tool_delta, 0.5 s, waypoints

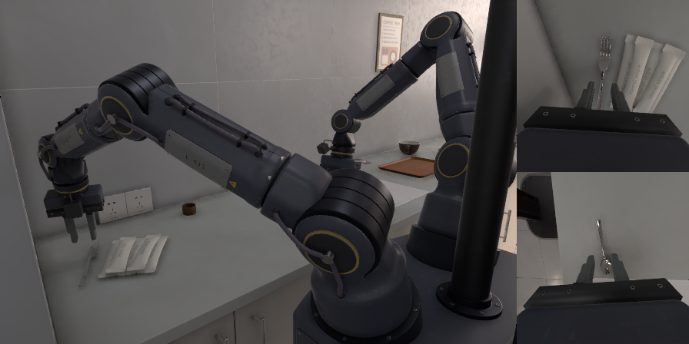R 219 350 944, -14 98 -14, -69 1 73, 30. L -424 348 732, -6 98 19, 95 0 32, 30. Base. Camera 430, -1 27 96, 100 3 0

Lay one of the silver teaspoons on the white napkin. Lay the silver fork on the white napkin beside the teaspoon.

R486501562501500494500 L488499564499500504500 B500500500
